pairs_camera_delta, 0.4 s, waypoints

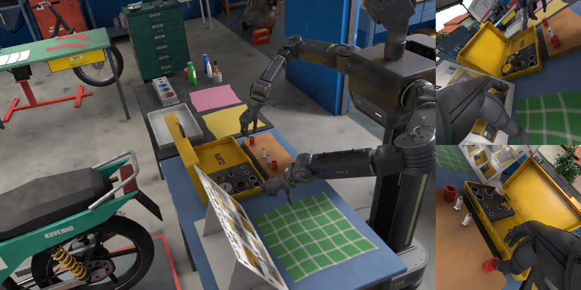R 145 -56 1613, 10 82 57, -74 44 -50, 36, tips 13 15 105, 20 64 105, 5 63 106, -8 34 56, -18 33 50. L 204 177 1225, 9 81 58, 81 28 -52, 81, tips 13 9 104, 20 -88 105, 6 -88 105, -8 -34 56, -18 -33 51. Base. Camera 993, -12 -81 -57

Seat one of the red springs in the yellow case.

R: position x=+8 y=+0 z=+16 rotation rx=+0.3 ry=+0.6 rz=-0.2 grip=+1 thumb thumb_x=+0 thumb_y=+0 thumb_z=+0 index index_x=+0 index_y=-1 index_z=+0 middle middle_x=+0 middle_y=+0 middle_z=+0 ring ring_x=+0 ring_y=+0 ring_z=+0 little little_x=+0 little_y=+0 little_z=-1 | L: position x=+0 y=+1 z=+0 thumb thumb_x=+0 thumb_y=+0 thumb_z=+0 index index_x=+0 index_y=+1 index_z=+0 middle middle_x=+0 middle_y=+0 middle_z=+0 ring ring_x=+0 ring_y=+0 ring_z=+0 little little_x=+1 little_y=+0 little_z=+1 | base forward=+0 left=+0 turn_left=+0.0
